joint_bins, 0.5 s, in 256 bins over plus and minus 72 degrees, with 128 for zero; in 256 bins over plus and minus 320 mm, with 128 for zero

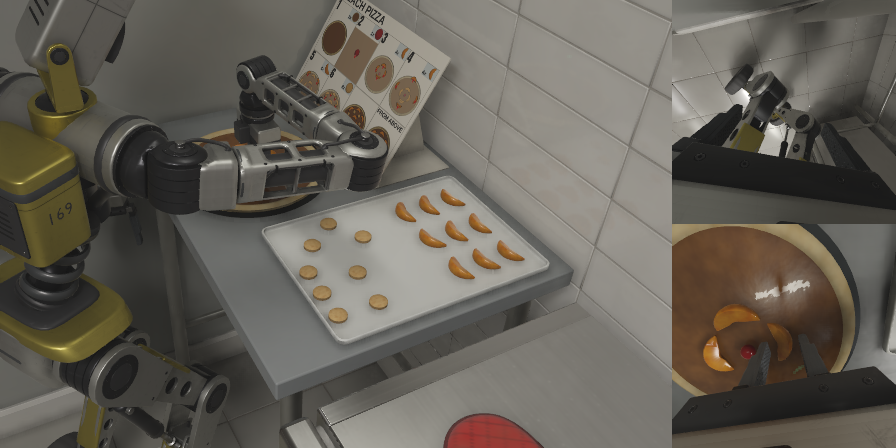R joints 81 39 -79 116 86 -98 -73, 378 -123 898, 0 0 -100, -50 -86 0, 40. L joints -23 17 -11 132 26 -103 59, 212 164 682, -6 -23 -97, 59 -79 16, 110. Torso joints 346. Base. Camera -603 -869 1722, 68 39 -62, 52 -85 4

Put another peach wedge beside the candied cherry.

134 154 133 124 136 124 152 93 128 128 128 129 128 127 128 255 127 128 128 128
